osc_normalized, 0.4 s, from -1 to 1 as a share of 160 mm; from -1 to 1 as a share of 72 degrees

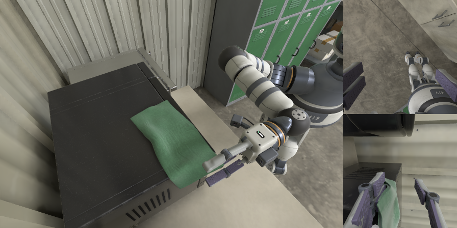R 544 -422 295, 68 -73 -12, 8 -9 99, 55. L 338 221 272, 0 0 -100, 0 -100 0, 120. Camera 702 -455 662, -60 -20 -77, -28 96 -3

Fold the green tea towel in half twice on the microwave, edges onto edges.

[-0.048, -0.041, -0.024, 0.000, 0.002, -0.002, 0.73, 0.000, 0.001, 0.000, 0.000, 0.000, 0.000, -1.00]
